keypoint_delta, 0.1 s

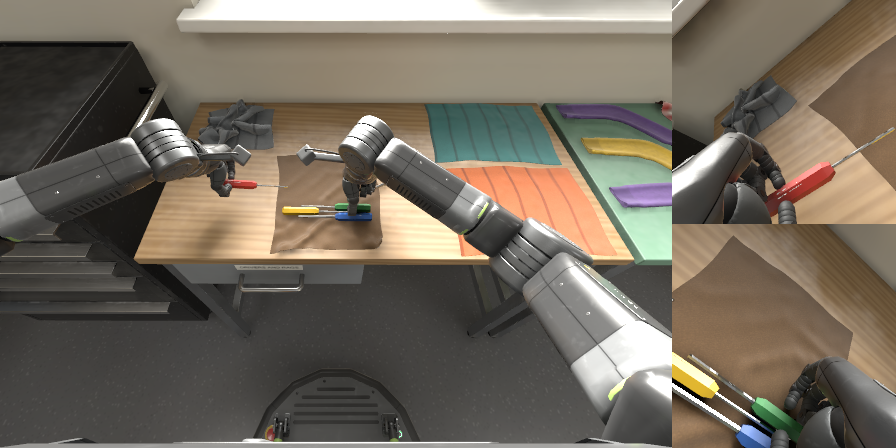R 35 547 414, 0 95 -31, 1 31 95, 12, tips 17 28 107, 17 66 108, 6 44 73, -10 41 62, -21 39 57. L -234 499 439, 0 100 0, -1 0 -100, 5, tips 18 -32 106, 18 -60 108, 7 -45 63, -11 -43 56, -22 -42 51. Base. Head 0 52. Camera 1337, 0 83 56, 100 0 0

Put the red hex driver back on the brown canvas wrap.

R499490502500499495500502504t500500500i500500500m500500501r500500502l500500502 L500500500500500505500500495t500496497i501508496m500501501r500500500l500500500 E499500
